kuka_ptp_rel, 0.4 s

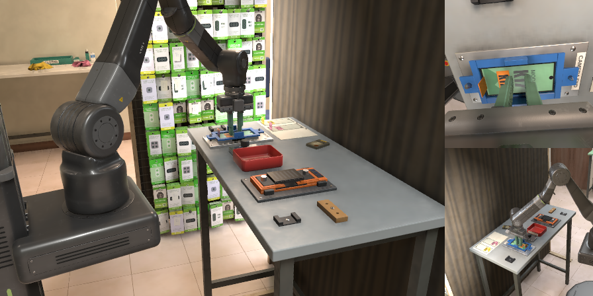R joints -30 45 83 0 52 -49, 545 209 35, 0 0 -100, 98 -18 0, 18. Torso joints 459. Base. Camera -44 -893 439, 41 84 -35, 89 -45 -3

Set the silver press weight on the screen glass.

PTP_REL {A1 0.00, A2 -2.29, A3 -1.03, A4 0.01, A5 3.33, A6 -0.01}
